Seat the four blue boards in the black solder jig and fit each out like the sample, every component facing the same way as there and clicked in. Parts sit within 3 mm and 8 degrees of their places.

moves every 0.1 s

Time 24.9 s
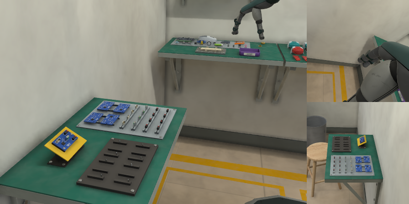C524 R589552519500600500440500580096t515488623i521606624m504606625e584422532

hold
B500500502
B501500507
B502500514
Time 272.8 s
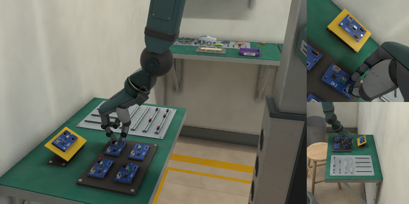C524 R478599414504600497406505533002t515533625i516556624m506544574e527461401

Ri498510503
hold
Ri498511504
R503505498i498512504
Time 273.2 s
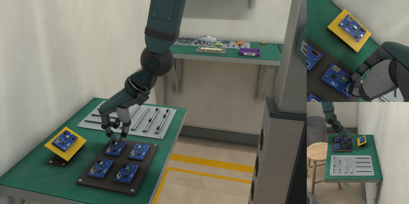C524 R478599414504600497406505533003t515533625i516557625m506544574e527460401

R503499498
R501495499i498512502
R500491500
R500486500i500497499
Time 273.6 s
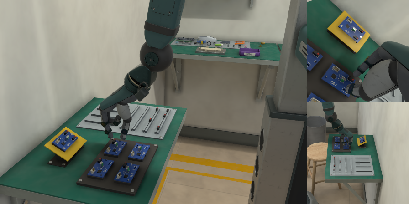C524 R478596413506600497406507533009t515533625i514569628m506544574e529458401

R503485500i501493498
R512491499501500501500i501493498
R523499499502499502500
R536504498503499503500
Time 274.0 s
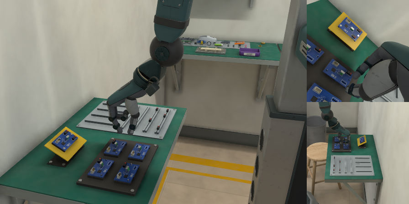C524 R485593413504600499405504532005t515533625i515562626m506544574e531454401

R544505497503500503500i500499500
R541505497503500503500
R531504498502500502500
R517503500501500501500
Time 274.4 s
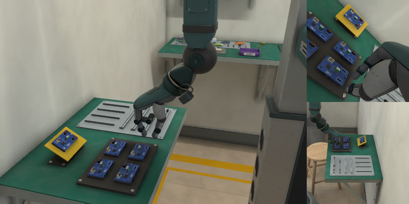C524 R500595412500600503405499532005t515533625i515561626m506544574e532454403

hold
R501500500500500500500
R500500500
B499500500
B490500500
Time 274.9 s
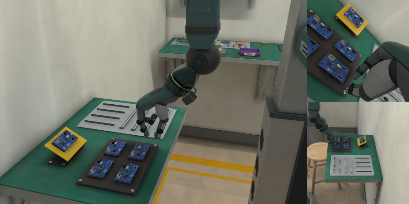C524 R501595412500600503405499532005t515533625i515561626m506544574e532454404

B475500500
B460500500
B450500500
B449500500
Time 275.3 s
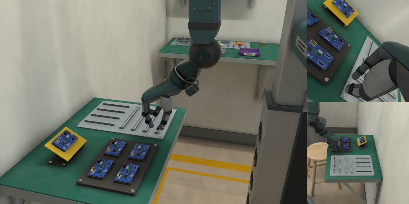C524 R504595426500600503405499532005t515533625i515561626m506544574e536454418

B456500500
B471500500
B487500500
hold
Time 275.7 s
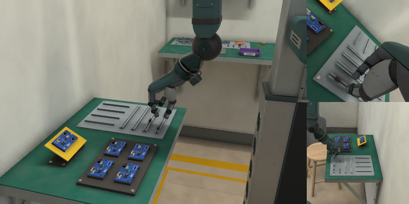C524 R507595439500600502405499532005t515533625i515561626m506544574e539454431

hold
hold
hold
hold
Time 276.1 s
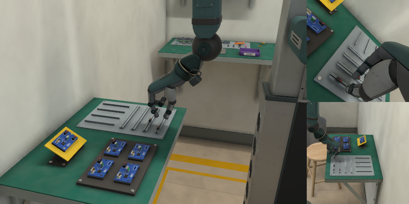C524 R507595439500600503405499532005t515533625i515561626m506544574e539454430

hold
R496508493499500501500
R492515488497500501500
R493516490
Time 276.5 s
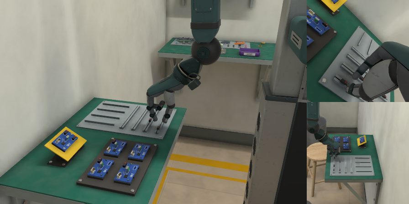C524 R506597437499600502405499532005t515533625i515561626m506544574e536457429

R497512496
R500508500
R501506500
hold
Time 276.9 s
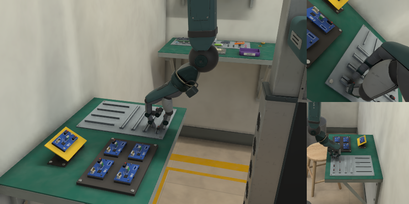C524 R505602435499600500405499532005t515533625i515561626m506544574e534461429

hold
hold
Rt501506500i501494500
hold
Rt500506500i501493500
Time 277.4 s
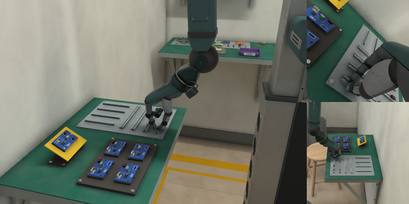C524 R505602435499600500405499532000t515536625i516557626m506544574e534461429

Rt500501499i501494499
Rt500503499i500497499m500500499
Rm500500498
Ri500499499
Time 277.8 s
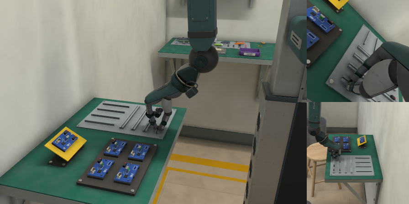C524 R505602435499600500405499532000t515537625i516555626m506544573e534461429

Rm500500498
hold
hold
R500499500
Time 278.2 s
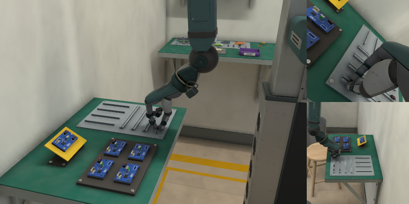C524 R505602435499600500405499532000t515537625i516556626m506544572e534461429

R500498500
R500497500
R500496500
R500493500
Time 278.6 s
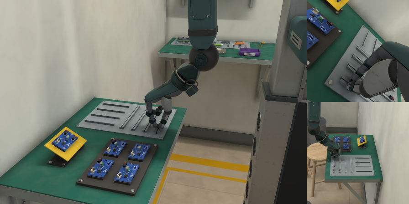C524 R505600435499600500405499532000t515538625i516556626m506544572e535460429

R500491500
R500487500
R498486501500500499500
R488490508499500495500
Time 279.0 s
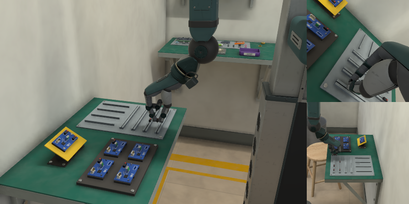C524 R504595436500600500405500532000t515538625i516556626m506544571e537455428

R479496515498500491500
R483498513498500493500
R493499506499500497500
hold
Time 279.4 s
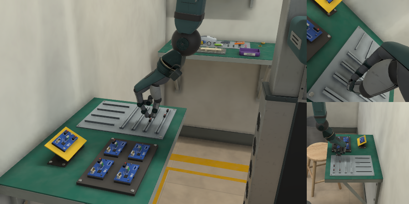C524 R499595440509600498406509533000t515538625i516556626m506544571e539453429

hold
B501500500
B509500500
B524500500
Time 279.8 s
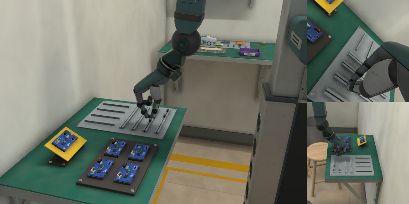C524 R499595438508600498406509533000t515538625i516556626m506544571e539453428

B540500500
B550500500
B552500500
B546500500
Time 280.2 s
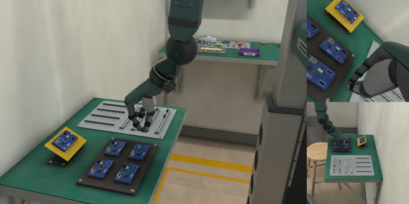C524 R494595418509600498406509532000t515538625i516556626m506544571e534453410

B532500500
B515500501
hold
hold
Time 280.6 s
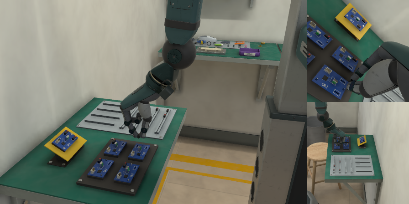C524 R492595412509600498406509532000t515538625i516556626m506544571e532453401

hold
hold
hold
hold
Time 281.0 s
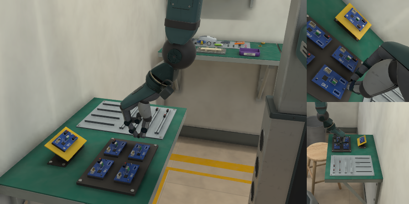C524 R492595412509600498406509532000t515538625i516556626m506544571e532453401

hold
hold
R497505497499501500500
R494510494498502501500
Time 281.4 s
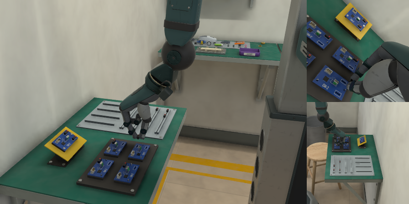C524 R491596411508600497406509533000t515538625i516556626m506544571e531454401

R495511495
R498508498
R500505500
hold
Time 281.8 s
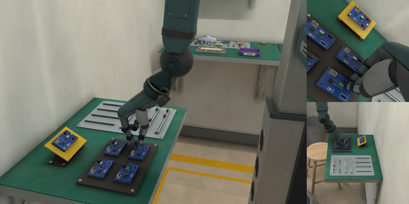C524 R490599410508600496406508534000t515538625i516556626m506544571e529457401

hold
R500500500
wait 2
R500501500
R501502500
R501502500
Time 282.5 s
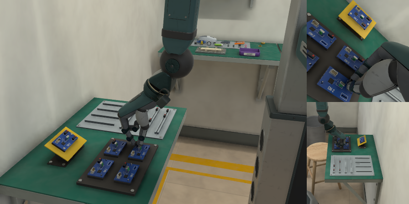C524 R490600410508600496406508534000t515538625i516556626m506544571e529458401

R500502500
hold
R500501500
hold
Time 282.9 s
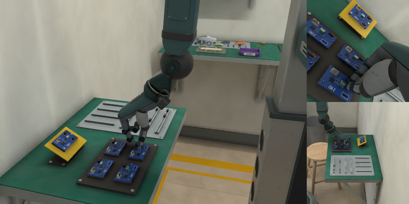C524 R491600410508600496406508534000t515537625i516555626m506544571e529459401

hold
hold
Rt500501500i500499500
Rt500499500i500501500
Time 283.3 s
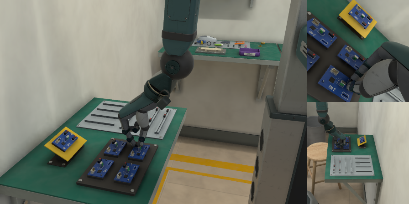C524 R491600410508600496406508534000t515537625i516556626m506544571e529459401

Rt500496500i500503500
Rt500495500i499505500
hold
Rt500497500
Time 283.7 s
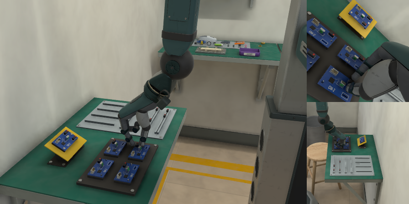C524 R491600410508600496406508534004t515533625i516560626m506544571e529459401

Rt500498500
hold
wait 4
R501499500
R501498500
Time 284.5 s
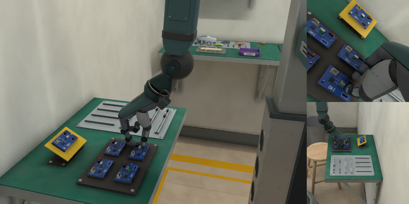C524 R491600410508600496406508534006t515532625i515561626m506544571e529459401

R501496500t500501500m500500501
R501494500m500500502
R501494499501499500500
R502495499501499501500
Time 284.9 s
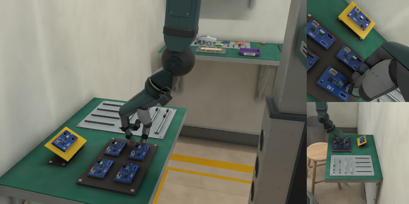C524 R491598410508600497406508533005t515532625i515561626m507544573e530457401

R506497497501499501500m500500501
R510498496
R508499497
hold
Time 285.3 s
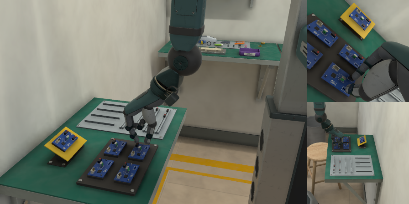C524 R494597409507600498406507533005t515533625i515561626m507544574e530455401

hold
hold
R500503499
R500507499
R500508499
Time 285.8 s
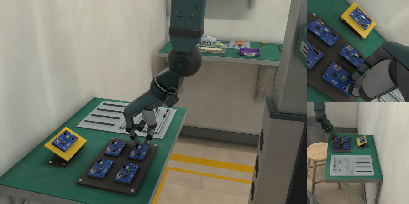C524 R494598409507600498406507533005t515533625i515560626m507544574e530456401

R501509500i500501500
R502511500i500503500
R503513499
Ri499506502
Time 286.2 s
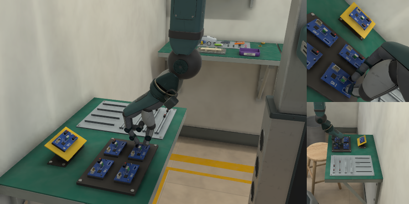C524 R493599409505600498406505533003t515533625i516557624m507544574e529458401

R504511497i499507503
Ri498508503
Ri498509503
Ri498510503
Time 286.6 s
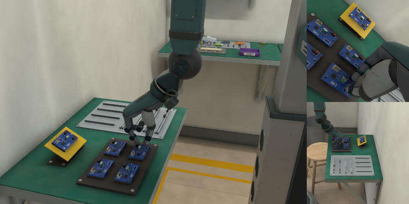C524 R493599409505600498406505533003t515533625i516556624m507544574e529457401

Ri498511504
R503511497i498512504
R503506497
R503500498i498513503
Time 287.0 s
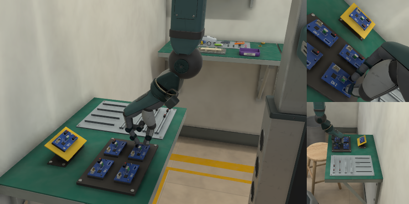C524 R494598409505600498406505533004t515533625i516558625m507544574e529457401

R501495499i498512502
R500491500
R500486500i500498499
R500485498500500500500i501493499
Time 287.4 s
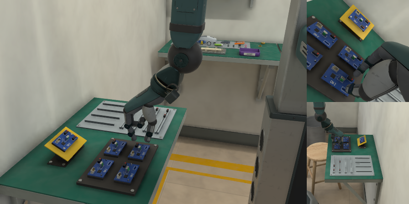C524 R494595409507600498406507532009t515533625i514568627m507544574e532453400

R494492490499500503500i501493499
R490502481498500505500i501495499
R487507476497500506500
R488506476497500506500
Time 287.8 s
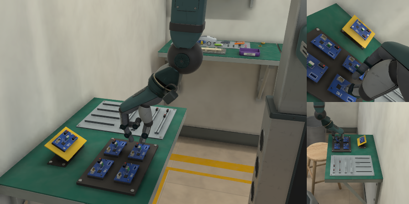C524 R490594402501600495405502532005t515533625i516561626m507544574e530454396

R493503484498500505500
hold
R500501499
hold
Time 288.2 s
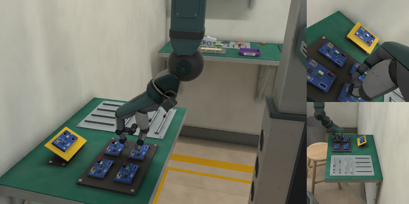C524 R488595399496600493405499532005t515533625i516561626m507544574e528455394

B499500500
B493500500
B480500500
B466500501
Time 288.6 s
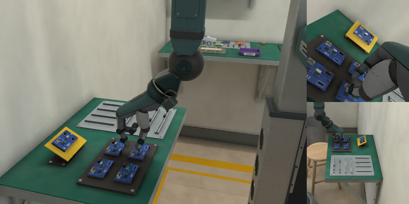C524 R489595401497600494405499532005t515533625i516561626m507544574e529455397

B453500501
B444500501
B438500500
B437500501
